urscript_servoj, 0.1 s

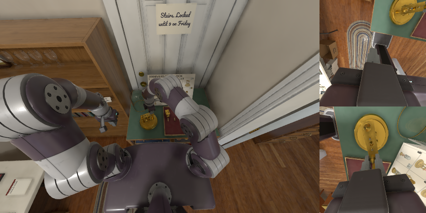R joints -33 42 30 74 -1 34 -75, 443 41 165, 0 0 -100, 94 33 0, 17. L joints 18 -11 28 131 2 31 -19, 280 240 325, 1 0 -100, 0 -100 0, 0. Torso joints 918. Base. Camera 20 -23 902, 54 -1 -84, -3 -100 -1
servoj([-0.5759, 0.7368, 0.5222, 1.2940, -0.0231, 0.5868, -1.3149]) # right
rq_move(209) # right
servoj([0.3125, -0.1903, 0.4964, 2.2861, 0.0314, 0.5432, -0.3398]) # left
rq_move(255) # left
set_torso([0.918])
set_base([0.000, 0.000, 0.0000])

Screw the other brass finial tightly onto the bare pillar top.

servoj([-0.5670, 0.7457, 0.5251, 1.2901, -0.0234, 0.5784, -1.3233]) # right
rq_move(233) # right
set_base([0.000, 0.000, 0.0002])
